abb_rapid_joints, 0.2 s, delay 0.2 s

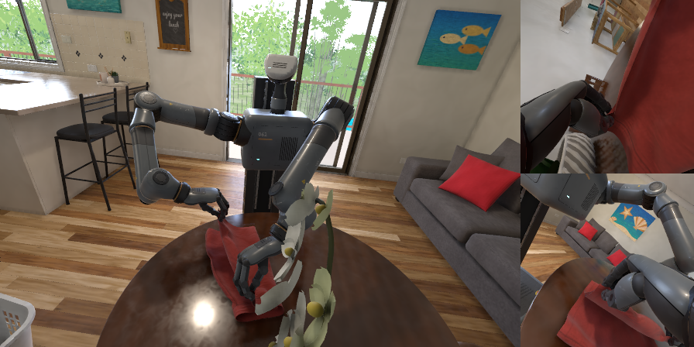R joints 89 103 -119 111 -13 66 62, 398 -234 846, -6 40 -91, -12 91 40, 0, tips 16 45 121, 24 57 125, 6 56 125, -13 50 121. L joints 123 11 -134 65 -147 -12 -98, 663 -146 817, 46 -7 -89, -14 98 -15, 0, tips 18 -45 121, 25 -61 125, 6 -59 125, -13 -53 121. Torso joints 493. Camera 1040 -213 1327, -88 15 -45, 12 99 9
T_ROB_R: MoveAbsJ [88.6,103.2,-118.6,111.2,-13.2,65.8,62.4], vmax, fine, tool0;
T_ROB_R: g_MoveTo 0.0;
T_ROB_R: Set_thumb [16.5,44.8,121.0];
T_ROB_R: Set_index [24.4,57.4,125.0];
T_ROB_R: Set_middle [5.6,56.4,124.5];
T_ROB_R: Set_ring [-12.8,50.1,121.2];
T_ROB_L: MoveAbsJ [122.8,11.2,-133.5,65.4,-147.0,-12.3,-98.5], vmax, fine, tool0;
T_ROB_L: g_MoveTo 0.0;
T_ROB_L: Set_thumb [18.2,-44.8,121.0];
T_ROB_L: Set_index [24.8,-61.1,125.1];
T_ROB_L: Set_middle [5.6,-58.6,124.8];
T_ROB_L: Set_ring [-13.1,-53.1,121.2];
Set_torso [492.9];

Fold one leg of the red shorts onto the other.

T_ROB_R: MoveAbsJ [85.2,101.5,-119.6,109.1,-8.5,67.0,56.2], vmax, fine, tool0;
T_ROB_R: Set_thumb [20.7,68.8,108.6];
T_ROB_R: Set_index [22.5,36.9,115.9];
T_ROB_R: Set_middle [5.6,46.5,119.5];
T_ROB_R: Set_ring [-13.0,50.5,121.0];
T_ROB_L: MoveAbsJ [121.0,10.9,-132.3,64.6,-147.4,-10.8,-100.3], vmax, fine, tool0;
T_ROB_L: Set_thumb [21.2,-68.5,108.7];
T_ROB_L: Set_index [22.8,-40.1,116.1];
T_ROB_L: Set_middle [5.6,-48.9,120.3];
T_ROB_L: Set_ring [-13.2,-53.0,121.2];
